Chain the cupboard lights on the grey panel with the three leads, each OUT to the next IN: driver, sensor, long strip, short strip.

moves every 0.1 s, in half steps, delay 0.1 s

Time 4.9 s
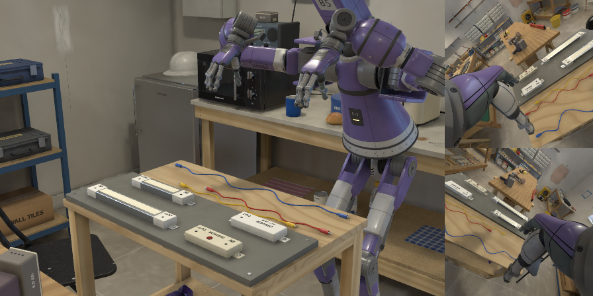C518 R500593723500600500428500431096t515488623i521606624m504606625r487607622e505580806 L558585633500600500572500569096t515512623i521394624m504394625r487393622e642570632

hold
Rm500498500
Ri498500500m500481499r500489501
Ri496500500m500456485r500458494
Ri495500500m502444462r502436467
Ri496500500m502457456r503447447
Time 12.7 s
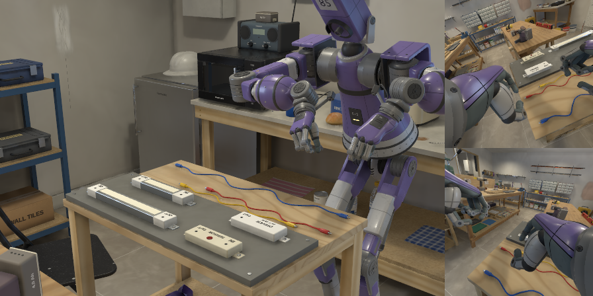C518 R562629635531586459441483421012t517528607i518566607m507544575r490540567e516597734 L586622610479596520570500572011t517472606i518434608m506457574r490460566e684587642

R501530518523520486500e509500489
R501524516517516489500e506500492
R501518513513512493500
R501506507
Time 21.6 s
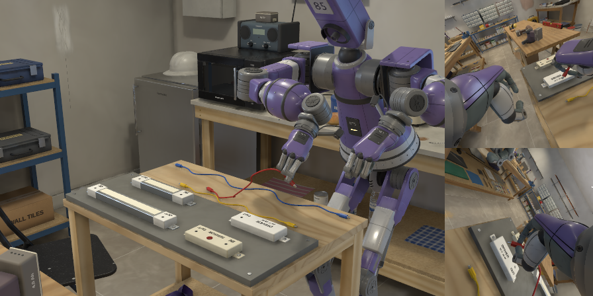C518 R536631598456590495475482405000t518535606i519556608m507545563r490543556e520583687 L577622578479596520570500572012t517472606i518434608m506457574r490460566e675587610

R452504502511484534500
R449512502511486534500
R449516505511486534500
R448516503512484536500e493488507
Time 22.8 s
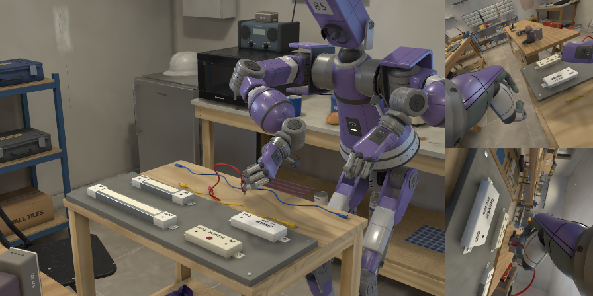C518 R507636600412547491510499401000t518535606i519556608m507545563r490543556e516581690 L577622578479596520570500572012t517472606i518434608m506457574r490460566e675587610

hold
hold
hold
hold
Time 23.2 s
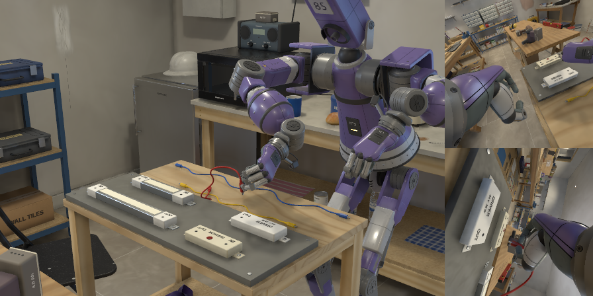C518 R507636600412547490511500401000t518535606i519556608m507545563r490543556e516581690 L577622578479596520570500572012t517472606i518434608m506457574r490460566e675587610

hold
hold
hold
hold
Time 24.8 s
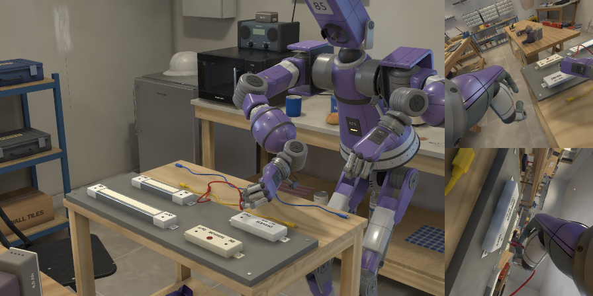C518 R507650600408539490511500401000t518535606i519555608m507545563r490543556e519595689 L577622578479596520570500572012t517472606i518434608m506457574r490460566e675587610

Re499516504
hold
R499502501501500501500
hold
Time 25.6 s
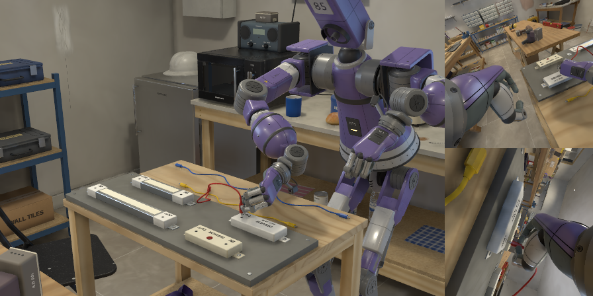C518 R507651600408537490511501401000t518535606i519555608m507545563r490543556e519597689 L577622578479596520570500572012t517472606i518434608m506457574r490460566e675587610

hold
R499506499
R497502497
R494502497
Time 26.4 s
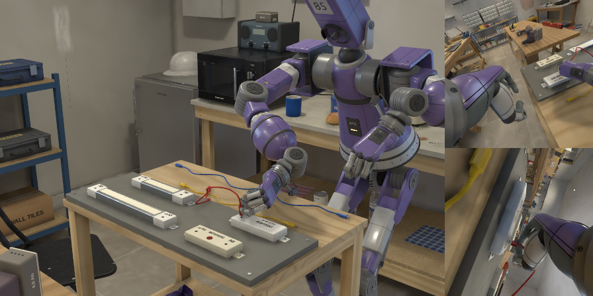C518 R506652600408537490511501401000t517535606i519555608m507545563r490543556e519598689 L577622578479596520570500572012t517472606i518434608m506457574r490460566e675587610

hold
hold
hold
hold
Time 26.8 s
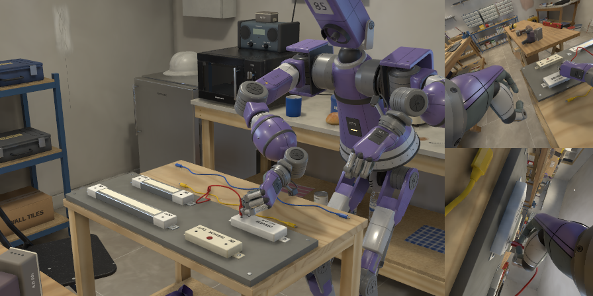C518 R506653600408537490511501401000t517535606i519556608m507545563r490543556e519598689 L577622578479596520570500572012t517472606i518434608m506457574r490460566e675587610

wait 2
R501504501
Rt502517492i504482486r500500501
R501506501t503525485i506476479
Rt503525484i506476478
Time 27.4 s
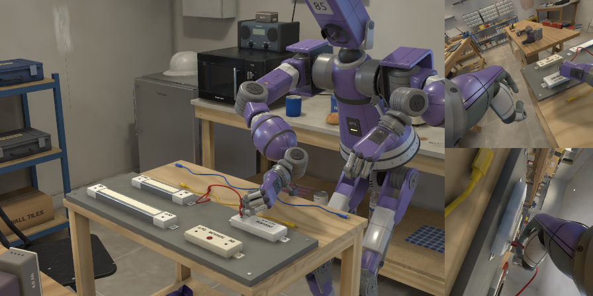C518 R507653600408537490511500401000t517535607i519556608m507545563r490543556e519599689 L577622578479596520570500572012t517472606i518434608m506457574r490460566e675587610

R501508501r500500499
Rt504525484i507475477
hold
hold
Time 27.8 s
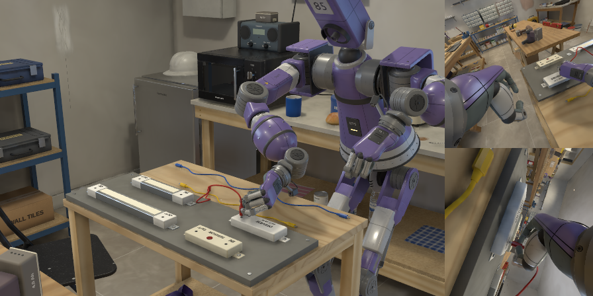C518 R507653600408537490510500401000t517536607i519556608m507545563r490543556e519599689 L577622578479596520570500572012t517472606i518434608m506457574r490460566e675587610

R501512504
R501520507
R501524507
R501526510
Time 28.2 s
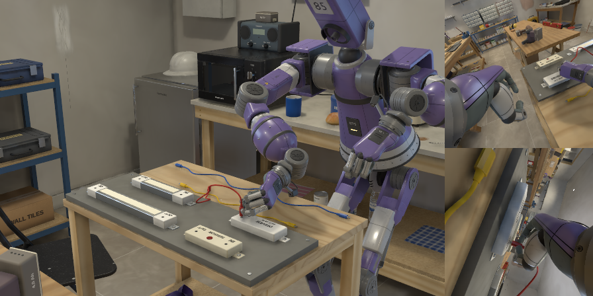C518 R507653600408537490511500401000t517536607i518557608m507545563r490543556e519600689 L578622578479596520570500572012t517472606i518434608m506457574r490460566e675587610

R501524510
R500522508t505524481i506474479
R501520510
hold
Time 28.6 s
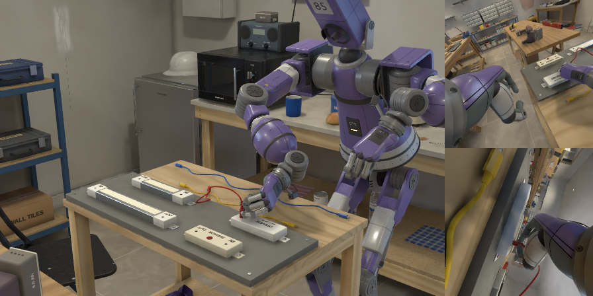C518 R507655601408537490511500401000t516538606i518558609m507545563r490543556e519601689 L578622578479596520570500572012t517472606i518434608m506457574r490460566e675587610

R501522507
hold
hold
R501520507
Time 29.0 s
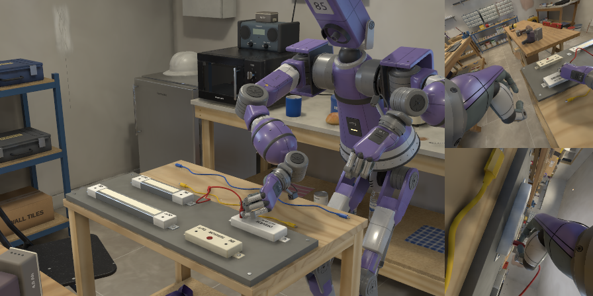C518 R507655601408537490510499401000t515539606i518559609m507545563r490543556e519601689 L578622578479596520570500572012t517472606i518434608m506457574r490460566e675587610

hold
R501516507
R501508504
R501500501
R503492500
R503490500
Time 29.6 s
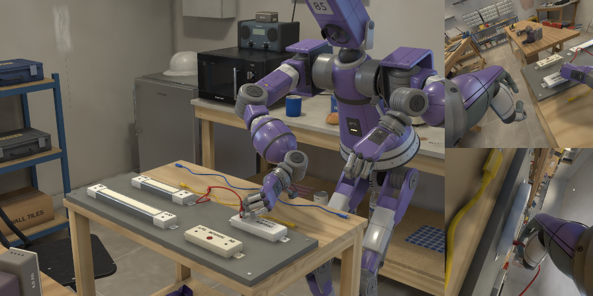C518 R507655601408538490510500401000t516539606i518559609m507545563r490543556e519600690 L577622578479596520570500572012t517472606i518434608m506457574r490460566e675587610

hold
R503492500
hold
hold
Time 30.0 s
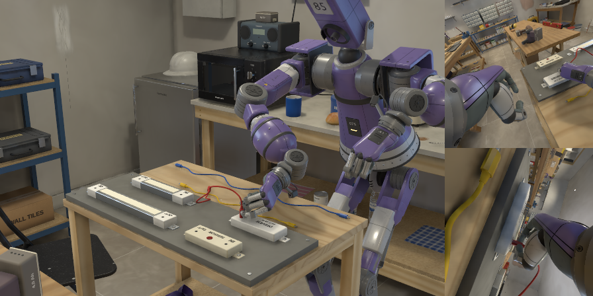C518 R507654601408538491510501401000t518538606i519558609m507545563r490543556e519600690 L577622578479596520570500572012t517472606i518434608m506457574r490460566e675587610

R503494500t502513492i503484491
R503496500t499500500i500499500
R504498501t500499500i500501500
Ri500503500
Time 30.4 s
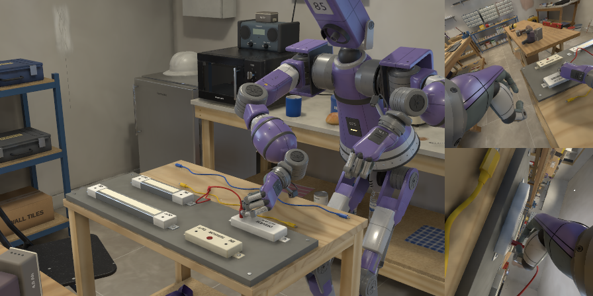C518 R507654601408537490511501401000t518537607i518559609m507545563r490543556e519600689 L577622578479596520570500572012t517472606i518434608m506457574r490460566e675587610

R504502501t500498499i500503499
R507502502t500497499i500503499
R511496500t499491501i499507499m500499504r500499504
R513488502t499492500i499505499m500499507r500497506
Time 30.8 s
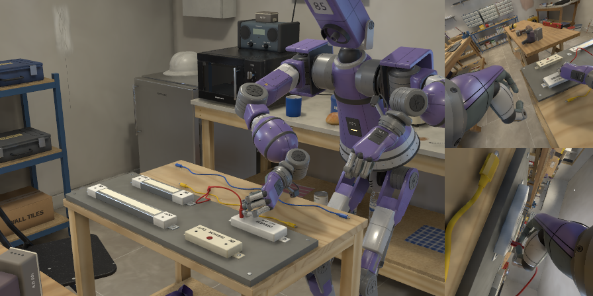C518 R508653601408537490511501401005t518533606i518563608m507544564r490543556e519600689 L577622578479596520570500572012t517472606i518434608m506457574r490460566e675587610

R520474506500500497500m500499509r500498508
R525462509499502496500e494474500
R522446515496506487500m499500504r500500504e486464505
R515436524493508479500r500500503e474460517 L497500500
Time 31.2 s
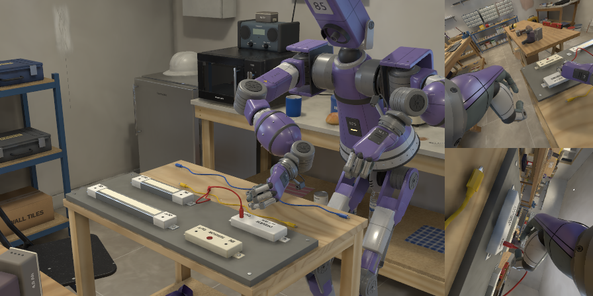C518 R513646603409541491509499400012t517528606i517566608m507543572r490540564e518595690 L577622578479596520570500572012t517472606i518434608m506457574r490460566e675587610

R504428533491510473500m500500502e461458532 L486496497499498501500
R495426538491512470500 L468492495496498501500
R486434544491514467500 L442486489494496503500
R478450546491514467500 L420478486491494503500
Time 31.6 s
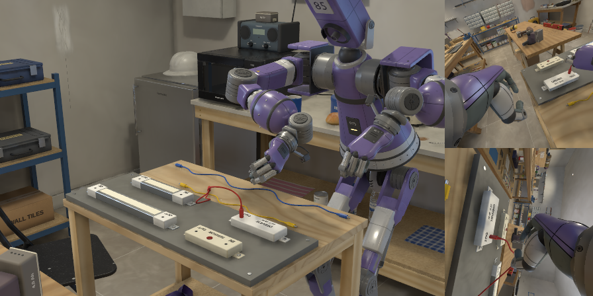C518 R513632611419559494500491400012t517528606i517566608m507543574r490540566e509587697 L571621577478596517569503573012t517472606i518434608m506457574r490460566e670588607

R468466550489514466500 L404474481490492504500
R458478554489514466500e453492570 L397472483490490504500
R457484556491514467500 L400474483490490504500
R457482556489514466500 L397472483489492505500
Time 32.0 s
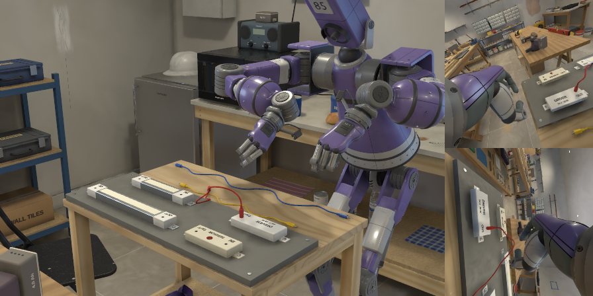C518 R506627622436576496488485402012t517528606i517566608m507543574r490540566e500585711 L550615573474596510564509576012t517472606i518434608m506457574r490460566e650590601

R457486556489512466500 L398474481489492505500
R455486554491512467500 L398472481489490505500e400488494
R454486559491514467500 L396472481487490504500e398484501
R455486557489514466500 L398472481487492504500e397482508
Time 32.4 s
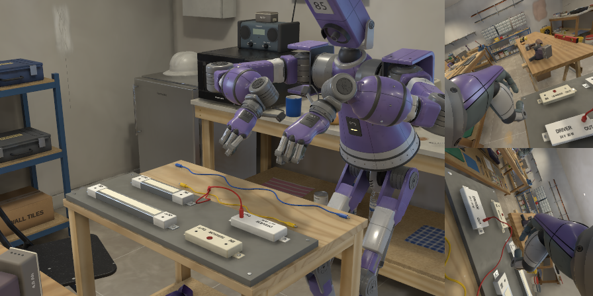C518 R498624634455589495475482405012t517528606i517566608m507543574r490540566e494587728 L529609569471596501559517579012t517472606i518434608m506457574r490460566e629588600

R458486554491512467500 L403474483490492504500
R461488552491512470500 L408476483490492504500
R471492539492508477500e495496555 L431484486491494503500
R480494525496506484500 L452488491493496504500
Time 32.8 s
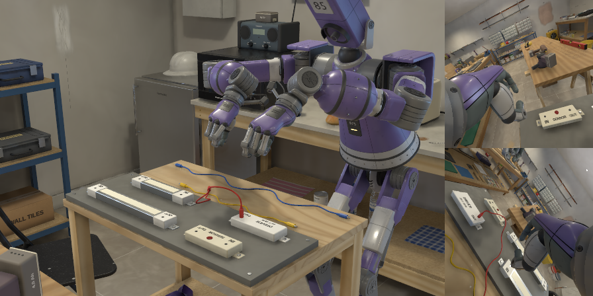C518 R491622644474596491463482409012t517528606i517566608m507543574r490540566e491587743 L510604566469595494554523581012t517472606i518434608m506457574r490460566e610585604

R491496511499502493500 L479494495
L494498497499498501500
hold
hold
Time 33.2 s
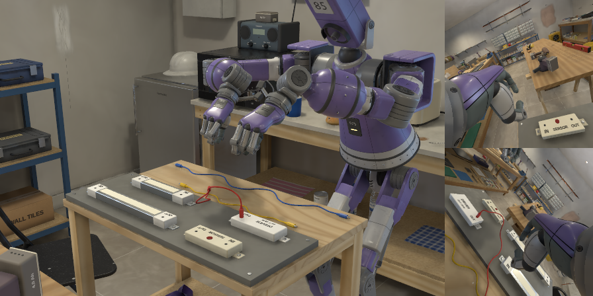C518 R490622645477597491462482409012t517528606i517566608m507543574r490540566e491586745 L508603565468594492553525581012t517472606i518434608m506457574r490460566e607584605

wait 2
B500499500
B501495500
B502490500
B504484500
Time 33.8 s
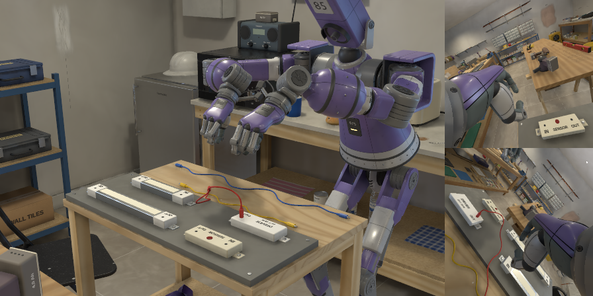C518 R489621646477597491462482409012t517528606i517566608m507543574r490540566e490586746 L507604565468594492553525581012t517472606i518434608m506457574r490460566e606584606

B506479500
B507475499
B508471499
B509468499
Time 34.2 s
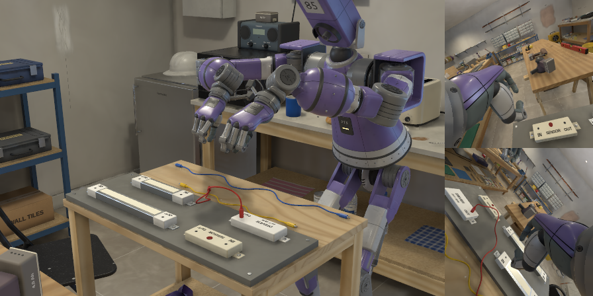C518 R481622651477597491462482409012t517528606i517566608m507543574r490540566e481586752 L499604570468594492553525581012t517472606i518434608m506457574r490460566e597584611

R499500501 B509465500
B509463500
B510462499
B511462499
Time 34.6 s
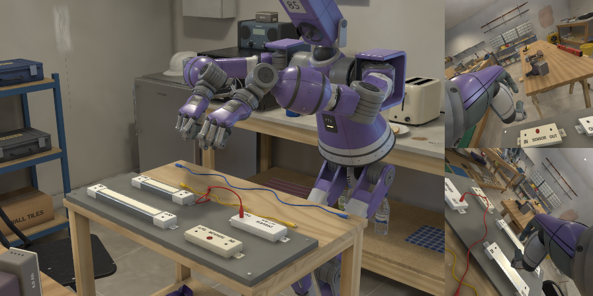C518 R468622659477597491462482409012t517528606i517566608m507543574r490540566e468586760 L485604579468594492553525581012t517472606i518434608m506457574r490460566e583584620

B511462499
B510463500
B509465500
B508468499
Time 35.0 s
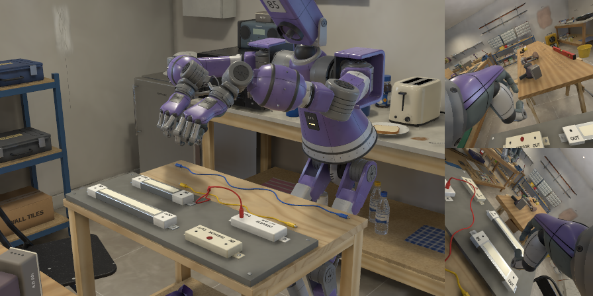C518 R454622668477597491461482409012t517528606i517566608m507543574r490540566e454586769 L471604587468594492553525581012t517472606i518434608m506457574r490460566e569584628

B508471499
B507475500
B505480500
B504484500
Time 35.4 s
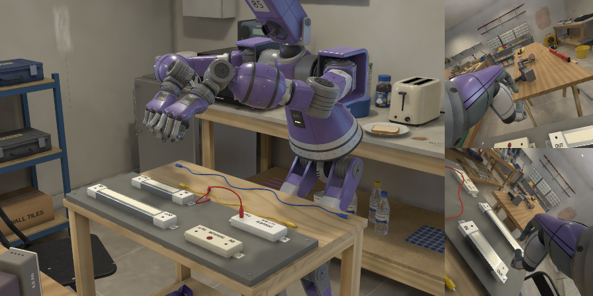C518 R443622674477597491461482410012t517528606i517566608m507543574r490540566e444586775 L460604594468595492553525581012t517472606i518434608m506457574r490460566e560584634

B503490499
B502495500
hold
hold
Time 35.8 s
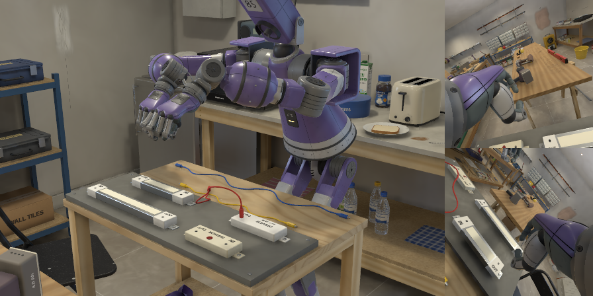C518 R440622676477597491461482410012t517528606i517566608m507543574r490540566e442586776 L457604596468595492553525581012t517472606i518434608m506457574r490460566e557584635

hold
hold
hold
hold
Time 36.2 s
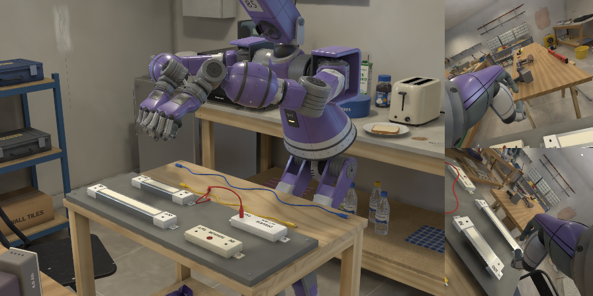C518 R440622676477597491461482410012t517528606i517566608m507543574r490540566e442586776 L457604596468594492553525581012t517472606i518434608m506457574r490460566e557584635

hold
L505506511501504499500
L509514524504510499500
L519524543507520499500
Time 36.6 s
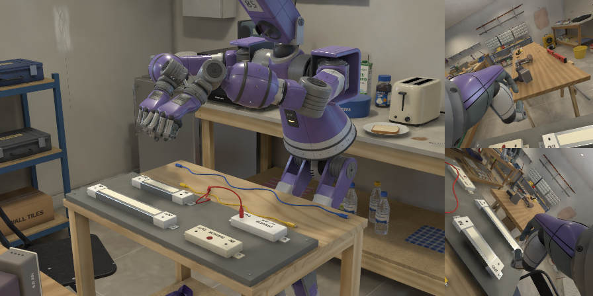C518 R440622676477597491461482410012t517528606i517566608m507543574r490540566e442586776 L458605598469595494556524579012t517472606i518434608m506457574r490460566e559585634

L526532561510528499500
L531540573511532497500
L531542576513534496500
L533544580513534496500e547520491
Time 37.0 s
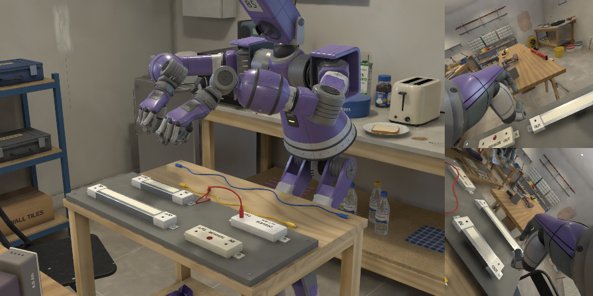C518 R440622676477597491461482410012t517528606i517566608m507543574r490540566e442586776 L464612612470595507572517567012t517472606i518434608m506457574r490460566e569591632

L533542580513534496500
L533544580513536496500
L528542578513536496500
L530544580513534496500
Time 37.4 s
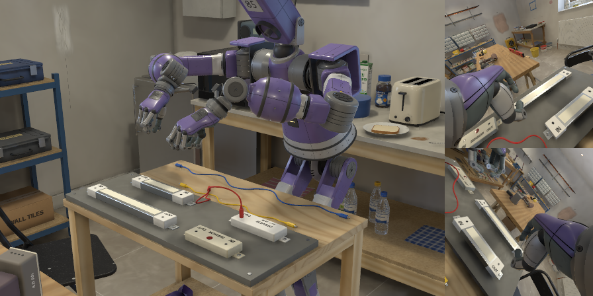C518 R440622676477597491461482410012t517528606i517566608m507543574r490540566e442586776 L472622632478595523588510546012t517472606i518434608m506457574r490460566e577596631

L530544580513534496500
L530548574514534495500
L527556568516536496500
L524568563514534497500
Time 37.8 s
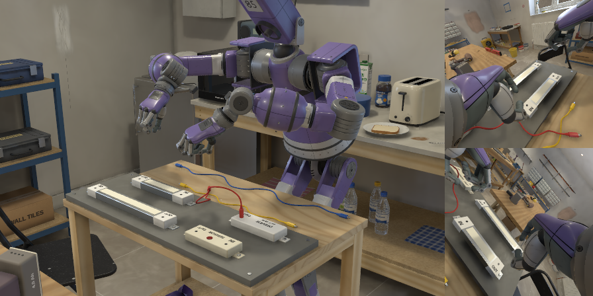C518 R440622676477597491461482410012t517528606i517566608m507543574r490540566e442586776 L478631645486593535596504526012t517472606i518434608m506457574r490460566e582601632

L522576557513534496500e506532509
L519580554513534496500
L516574546511530497500
L514560534509522497500
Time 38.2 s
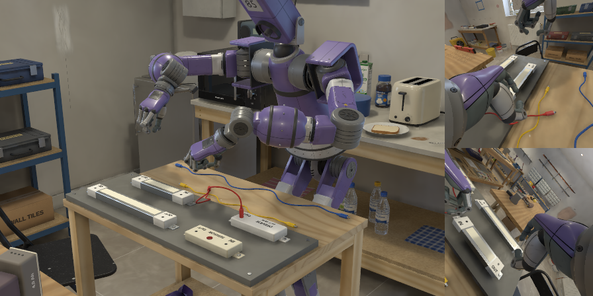C518 R440622676477597491461482410012t517528606i517566608m507543574r490540566e442586776 L482647657498589545600501503012t517472606i518434608m506457574r490460566e582609634

L507538521504514499500
L503518511501508499500
L501506504
hold
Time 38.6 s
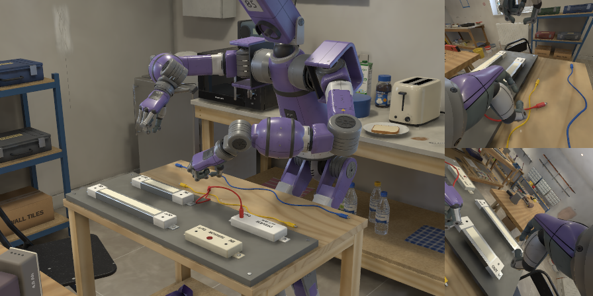C518 R440622676477597491461482410012t517528606i517566608m507543574r490540566e442586776 L484652660502588547600500496012t517472606i518434608m506457574r490460566e581612635

hold
L501512510
L504524524
L505538543
L506548550501502501500
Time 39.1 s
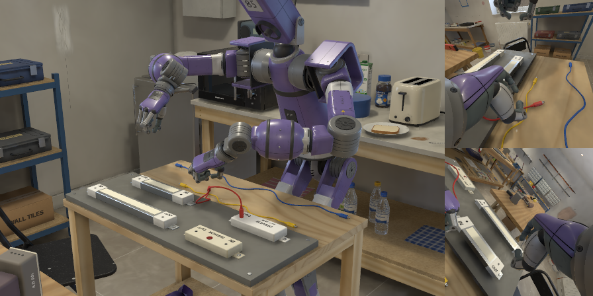C518 R440622676477597491461482410012t517528606i517566608m507543574r490540566e442586776 L484656665502589546600500496012t517472606i518434608m506457574r490460566e582614636

L505552551
L504544541
L502538528
L503532517e497508503
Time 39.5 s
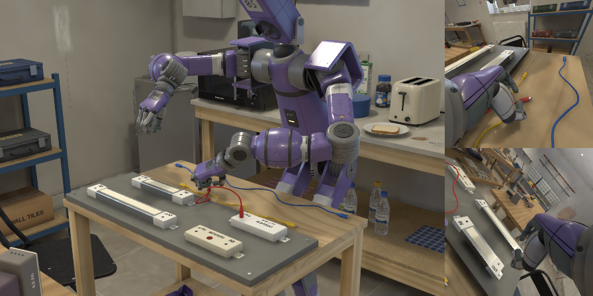C518 R440622676477597491461482410012t517528606i517566608m507543574r490540566e442586776 L485666673502588547600500495012t517472606i518434608m506457574r490460566e582619638

L501524507e496504501
L500514500
L500506500500502500500
L500502500
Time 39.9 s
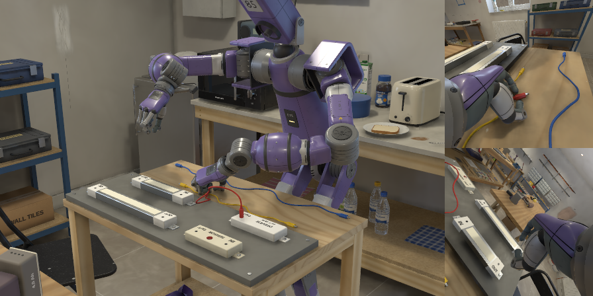C518 R440622676477597491461482410012t517528606i517566608m507543574r490540566e442586776 L485670674502588547600500495012t517472606i518434608m506457574r490460566e581620638

hold
hold
hold
L499500499500496500500
L494502497499492499500
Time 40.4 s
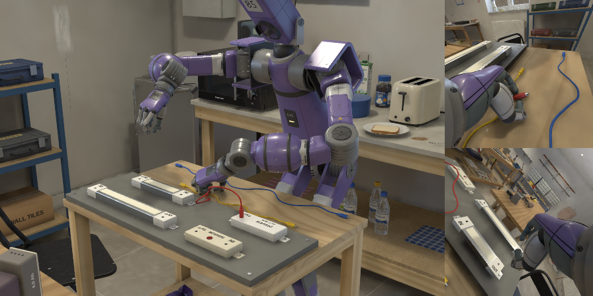C518 R440622676477597491461482410012t517528606i517566608m507543574r490540566e442586776 L485670674502588547600500496012t517472606i518434608m506457574r490460566e581620638

L493504496499490499500
hold
L500504500t500495500i500505500
hold
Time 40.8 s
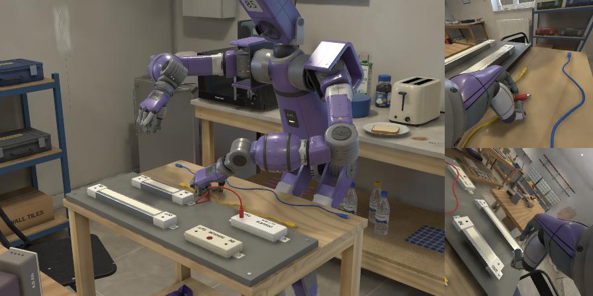C518 R440622676477597491461482410012t517528606i517566608m507543574r490540566e442586776 L484670674500588547600500500011t518472606i518434608m506457574r490460566e581620638

hold
Li501505500
Li501505500
Lt500499500
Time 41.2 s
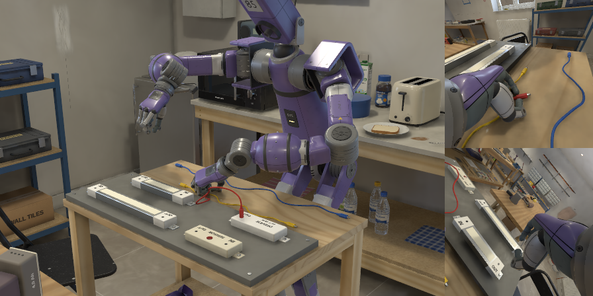C518 R440622676477597491461482410012t517528606i517566608m507543574r490540566e442586776 L484670674500588547600500500003t518467606i519441608m506457574r490460566e581620638

Lt499498500i500505500
Lt500499500i499500500
Lt500499499i500502499r500500499
Lt500497498i501503498m500500497r500500497
Lt500495497i501505497
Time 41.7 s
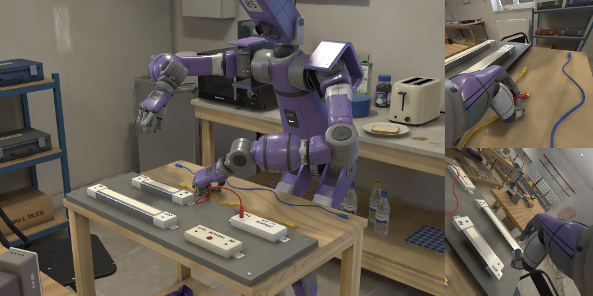C518 R440622676477597491461482410012t517528606i517566608m507543574r490540566e442586776 L484670674500589547600500500002t518466606i518443607m506457574r490460566e581620638

Lt500496498m500500497r500500497
Lt500495498i501506498m500500497r500500497
L500502500t500496499i501505499m500500497
Li501505498m500500497r500500497
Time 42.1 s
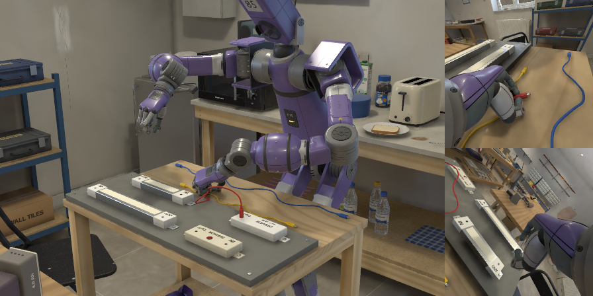C518 R440622676477597491461482410012t517528606i517566608m507543574r490540566e442586776 L484670674500589547600500500000t518465605i519444607m506457570r490460562e581620638

Lt500495498m500500497r500500497
Lm500500497
L500500500t501492496i501508496m500500497r500499498
L500494500t501491496i502509496m500500497r500499498
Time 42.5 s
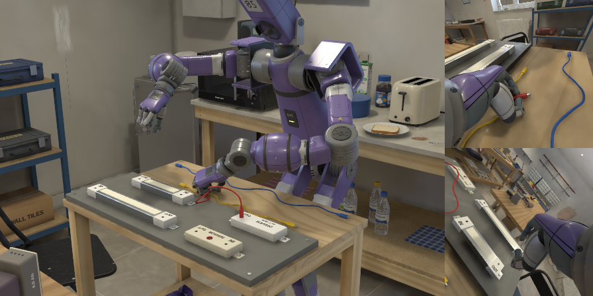C518 R440622676477597491461482410012t517528606i517566608m507543574r490540566e442586776 L484670674500588547600500500000t518465605i519444607m506457566r490459558e581620638

L500480497t501490495i502510495m500499498
L502462490496502501500t501493497i501507497m500499498r500499498
L503446477489506505500t500496498i498505498
L505432462480508508500m500499499r499499499
